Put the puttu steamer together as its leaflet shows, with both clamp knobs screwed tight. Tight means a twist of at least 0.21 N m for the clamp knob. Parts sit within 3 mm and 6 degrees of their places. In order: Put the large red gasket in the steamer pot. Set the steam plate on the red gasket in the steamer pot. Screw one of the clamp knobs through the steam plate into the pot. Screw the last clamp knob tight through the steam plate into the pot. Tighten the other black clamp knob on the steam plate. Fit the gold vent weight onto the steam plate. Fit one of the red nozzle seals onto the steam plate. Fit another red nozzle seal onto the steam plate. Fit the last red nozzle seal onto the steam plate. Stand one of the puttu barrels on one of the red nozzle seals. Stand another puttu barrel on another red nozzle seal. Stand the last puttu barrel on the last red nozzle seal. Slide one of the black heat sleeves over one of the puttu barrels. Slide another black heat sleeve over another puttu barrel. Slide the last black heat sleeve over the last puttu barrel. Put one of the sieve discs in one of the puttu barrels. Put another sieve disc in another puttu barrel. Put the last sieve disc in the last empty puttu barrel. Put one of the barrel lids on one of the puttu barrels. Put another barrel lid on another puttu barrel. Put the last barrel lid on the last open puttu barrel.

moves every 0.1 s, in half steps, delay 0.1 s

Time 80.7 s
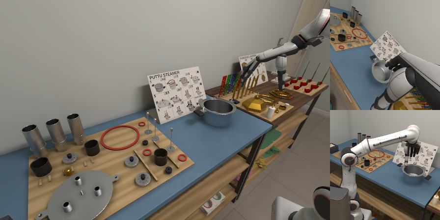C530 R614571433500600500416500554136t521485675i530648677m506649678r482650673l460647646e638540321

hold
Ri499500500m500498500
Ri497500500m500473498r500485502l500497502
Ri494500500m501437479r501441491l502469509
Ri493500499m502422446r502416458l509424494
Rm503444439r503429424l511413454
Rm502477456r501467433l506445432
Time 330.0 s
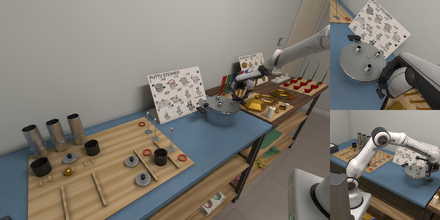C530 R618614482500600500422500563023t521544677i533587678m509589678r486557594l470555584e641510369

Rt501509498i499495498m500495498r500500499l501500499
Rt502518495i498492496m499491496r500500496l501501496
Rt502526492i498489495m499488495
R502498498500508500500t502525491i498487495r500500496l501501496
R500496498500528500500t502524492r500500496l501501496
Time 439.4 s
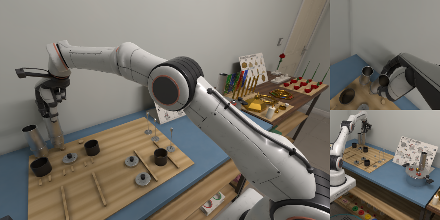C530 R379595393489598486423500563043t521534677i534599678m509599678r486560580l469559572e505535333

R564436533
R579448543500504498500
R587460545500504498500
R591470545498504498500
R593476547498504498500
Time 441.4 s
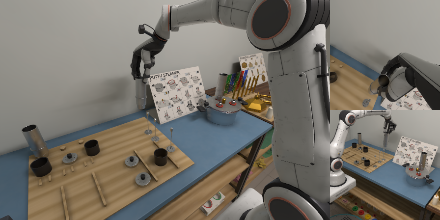C530 R472569439488598487439502579043t522534676i534598678m509599678r486561579l469560572e552504331

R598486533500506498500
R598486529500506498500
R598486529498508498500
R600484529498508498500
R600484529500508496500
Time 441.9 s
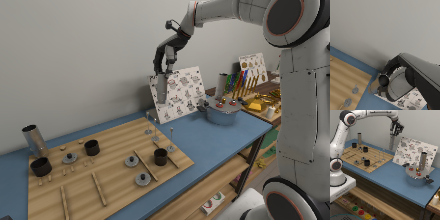C530 R499566447488598487444504583043t522534676i534598678m509599678r486561579l469560572e559503331

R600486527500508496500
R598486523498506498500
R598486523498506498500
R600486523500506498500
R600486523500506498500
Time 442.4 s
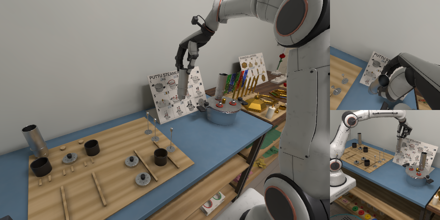C530 R526562455488598487450505587043t522534676i534598678m509599678r486561579l469560572e566503334

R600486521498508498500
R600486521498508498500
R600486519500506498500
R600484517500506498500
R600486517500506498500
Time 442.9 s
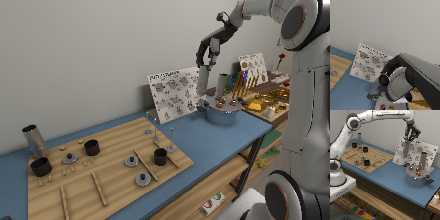C530 R554559462488598487456506590043t522534676i534598678m509599678r486561579l469560572e573506340

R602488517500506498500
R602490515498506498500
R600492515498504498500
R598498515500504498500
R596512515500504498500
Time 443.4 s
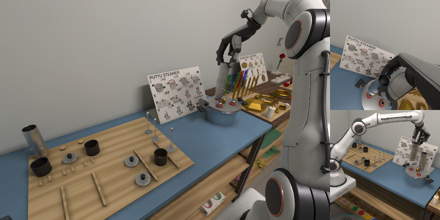C530 R582556467488598487461507592043t522534676i534598678m509599678r486561579l469560572e583513348

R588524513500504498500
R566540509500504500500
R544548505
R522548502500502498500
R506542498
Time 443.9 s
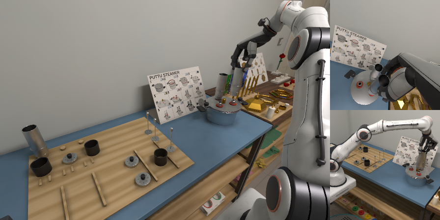C530 R603565471487598487464507593043t522534676i534598678m509599678r486561579l469560572e592520355

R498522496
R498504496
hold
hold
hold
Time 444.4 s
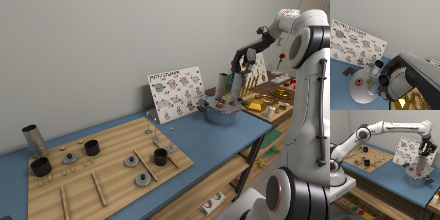C530 R604571471488598487464508593043t522534676i534598678m509599678r486561579l469560572e592519354

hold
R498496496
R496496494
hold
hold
